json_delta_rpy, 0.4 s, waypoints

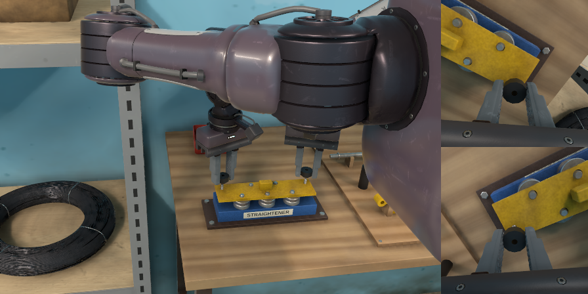R 477 31 92, 0 0 -100, 39 92 0, 25. L 487 219 94, 0 0 -100, -36 93 0, 26. Base. Camera -343 430 656, 84 -21 -50, -22 -98 3

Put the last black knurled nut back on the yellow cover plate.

{"right": {"position": {"x": -0.8, "y": 0.2, "z": -1.9}, "rotation": {"roll": 0.2, "pitch": 0.3, "yaw": -0.1}, "grip": 0.00}, "left": {"position": {"x": -0.4, "y": 0.9, "z": -2.9}, "rotation": {"roll": 0.1, "pitch": -0.1, "yaw": -0.2}, "grip": 0.00}}
